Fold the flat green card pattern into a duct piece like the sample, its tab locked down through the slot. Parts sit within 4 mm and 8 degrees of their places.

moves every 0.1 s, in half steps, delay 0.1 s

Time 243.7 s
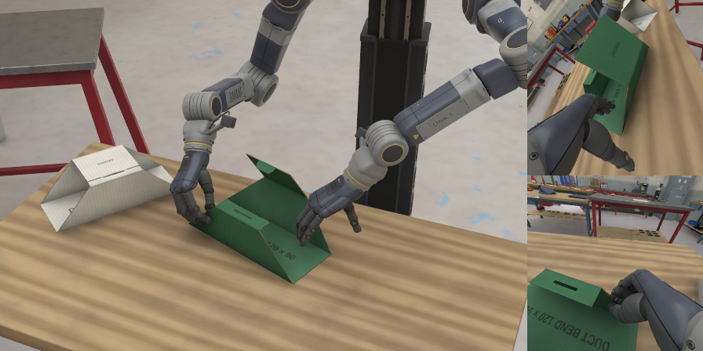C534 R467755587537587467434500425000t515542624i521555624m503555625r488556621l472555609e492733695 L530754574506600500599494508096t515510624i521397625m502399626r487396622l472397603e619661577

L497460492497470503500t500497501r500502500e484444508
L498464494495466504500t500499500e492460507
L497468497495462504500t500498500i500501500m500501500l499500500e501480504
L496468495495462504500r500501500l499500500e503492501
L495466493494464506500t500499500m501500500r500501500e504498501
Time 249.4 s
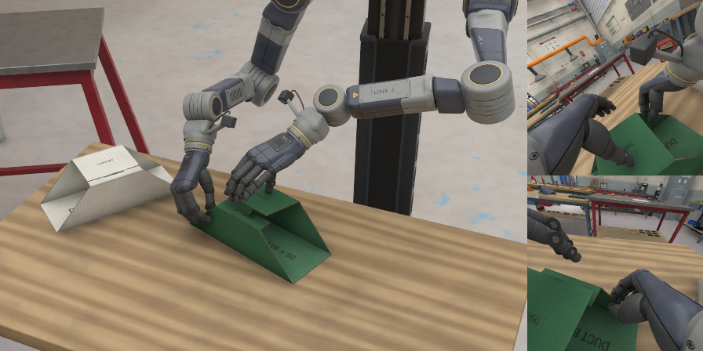C534 R467755587537587467433500425000t516542623i521555623m505554625r488555621l473554609e492733695 L490735583463592489573536557089t516505625i521401625m504402625r488401622l472401605e602680581

hold
hold
hold
L503500501t499499500
L503502501
hold
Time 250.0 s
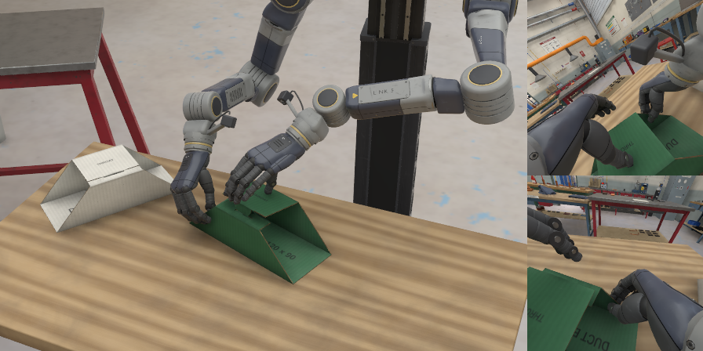C534 R467755587537587467433500425000t516542623i521555623m505554625r488555621l473554609e492733695 L490735582463592489573536557088t515505624i521401625m504402625r488401622l472401605e602680581

L502502499
hold
hold
L503502501
Lt499501500
L503502503
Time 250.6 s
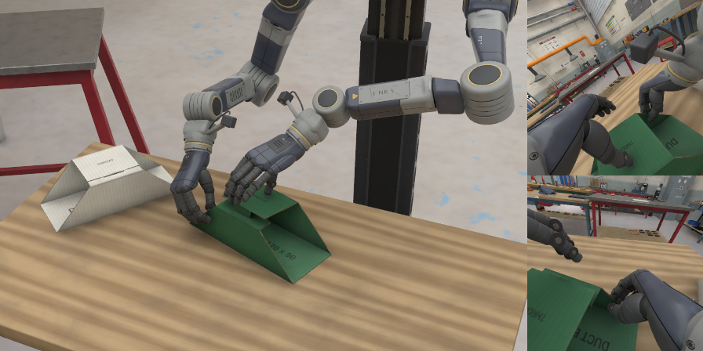C534 R467755587537587467433500425000t516542623i521555623m505554625r488555621l473554609e492733695 L490735582463592489574536557088t515504624i521401625m504402625r488401622l472401605e602681581

hold
hold
hold
hold
hold
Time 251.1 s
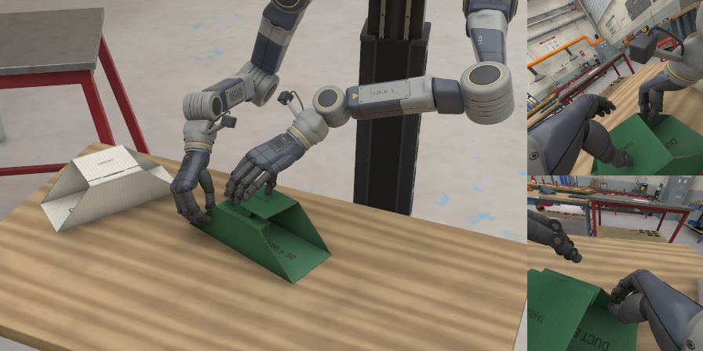C534 R467755587537587467433500425000t516542623i521555623m505554625r488555621l473554609e492733695 L490735583463592489574536557088t515504624i521401625m504402625r488401622l472401605e602681581

L503500501
L505500502t500502500
L506500504
hold
L503500503
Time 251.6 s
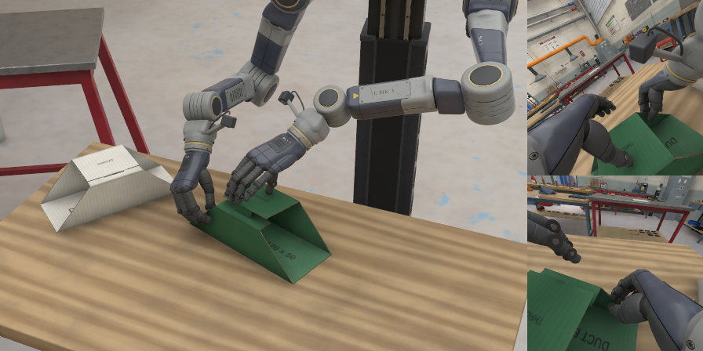C534 R467755587537587467433500425000t516542623i521555623m505554625r488555621l473554609e492733695 L490735583463592489574536557089t515505624i521401625m504402625r488401622l472401605e603681581

Lt499500500
hold
hold
L500500500
L499500496t499500500
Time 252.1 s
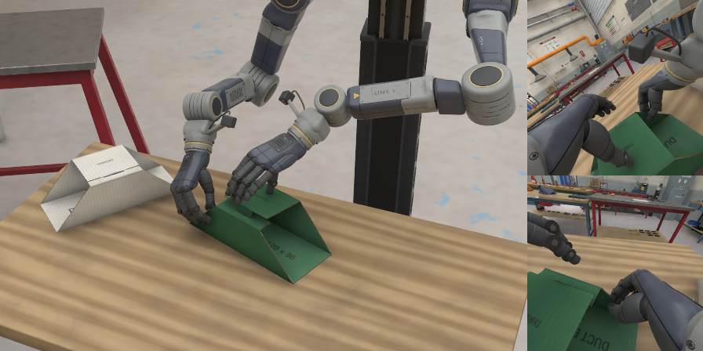C534 R467755587537587467433500425000t516542623i521555623m505554625r488555621l473554609e492733695 L490735583463592489574536557089t515505625i521401625m504402625r488401622l472401605e603681581

L496500495
L497500497e494494500
Lt499499500
L502500499t500499500
hold
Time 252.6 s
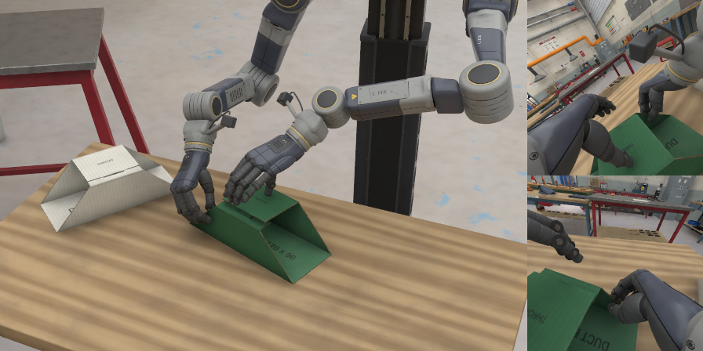C534 R467755587537587467433500425000t516542623i521555623m505554625r488555621l473554609e492733695 L489735582463592489574536557089t514505624i521401625m504402625r488401622l472401605e602680581

Lt501499500
hold
L500498500
L499498498
hold
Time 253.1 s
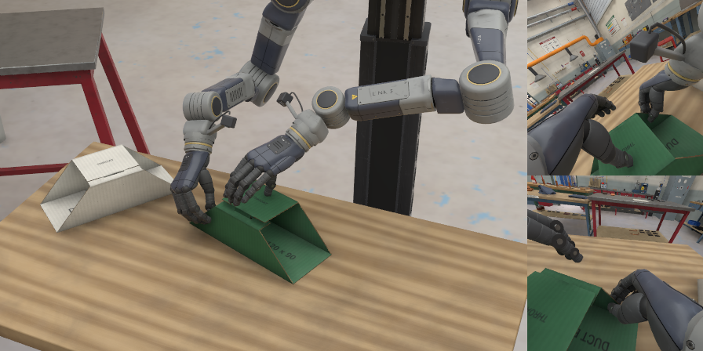C534 R467755587537587467433500425000t516542623i521555623m505554625r488555621l473554609e492733695 L489735582463592489574536557088t515505624i521401625m504402625r488401622l472401605e602680581

Lt500499500
hold
hold
hold
hold
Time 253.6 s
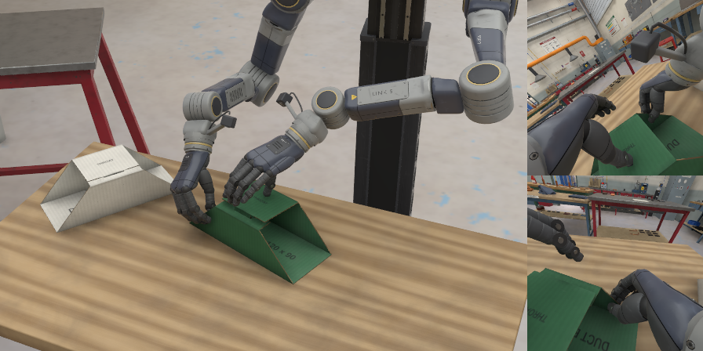C534 R467755587537587467433500425000t516542623i521555623m505554625r488555621l473554609e492733695 L489735582463592489574536557088t515504624i521401625m504402625r488401622l472401605e602680581

hold
L503502503
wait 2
Lt500501500
L501502502
hold
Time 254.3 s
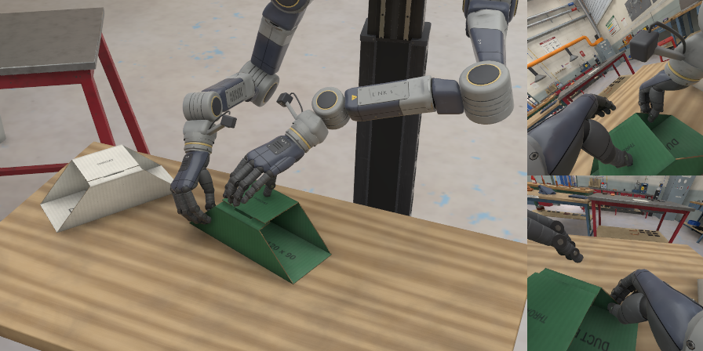C534 R467755587537587467433500425000t516542623i521555623m505554625r488555621l473554609e492733695 L489736582463592489574536557087t515504624i521401625m504402625r488401622l472401605e602680581

L503504501t501501500
hold
Lt501502500
hold
L500502500500500500500
L495500493503502497500t501503499
L488496485504502494500
L478494474503502497500
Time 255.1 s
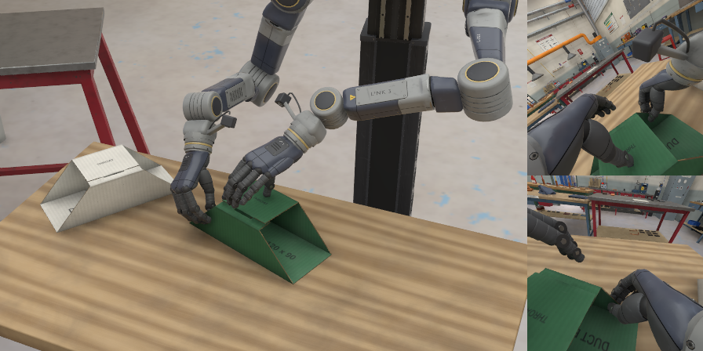C534 R467755587537587467433500425000t516542623i521555623m505554625r488555621l473554609e492733695 L489736581465593491575533557089t516506624i521401625m504402625r488401622l472401605e601679581

L469494466t500499500
L466494463500500500500t499499500e469484507
L470496468e467482508
L482500479
L495506491
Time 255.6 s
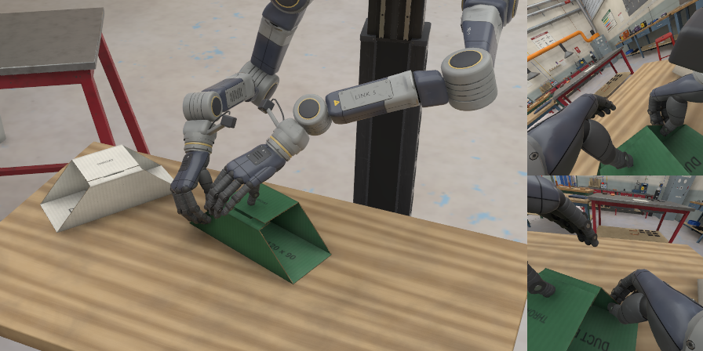C534 R467755587537587467433500425000t516542623i521555623m505554625r488555621l473554609e492733695 L480735572467594492576531557089t515505624i521401625m504402625r488401622l472401605e593674582

L499510498
L501512497
L502512499
Lt500500501
hold
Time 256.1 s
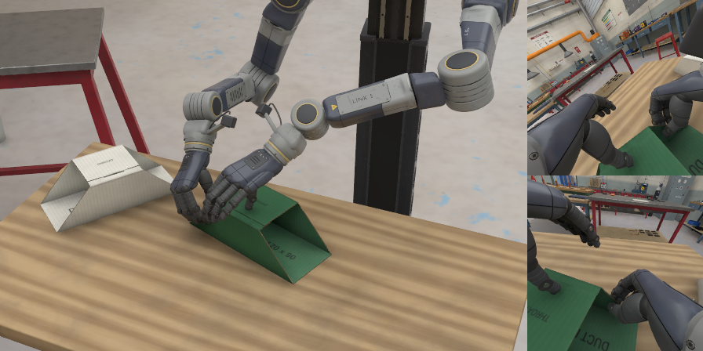C534 R467755587537587467433500425000t516542623i521555623m505554625r488555621l473554609e492733695 L479737571467594493576531557088t515505624i521401625m504402625r488401622l472401605e592675583

hold
R503500501500500500500
hold
Lt500500499
hold
R503498501 Lt500500499
hold
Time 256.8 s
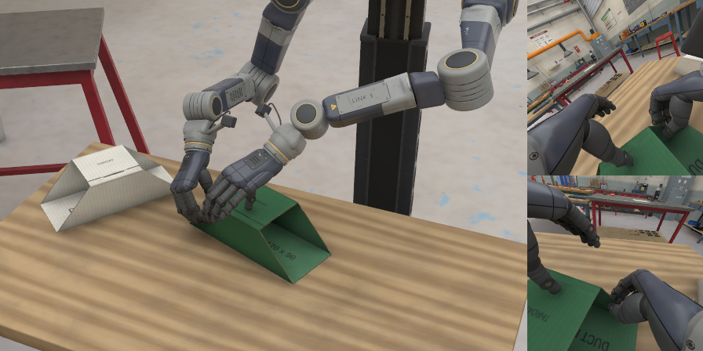C534 R467755587537587466433500425000t516542623i521555623m505554625r488555621l473554609e492734695 L479737571467594493576531557088t515505624i521401625m504402625r488401622l472401605e592675583

hold
hold
Rt500509497i500497499 L503502501
Rt500504499i500499500m500496498 L504484499502500499500
Rt500499500i500501500m500501500r500501500 L505464496503500497500
Rt500499500i500502500m500502500r500502500l500502500 L508454493504500494500
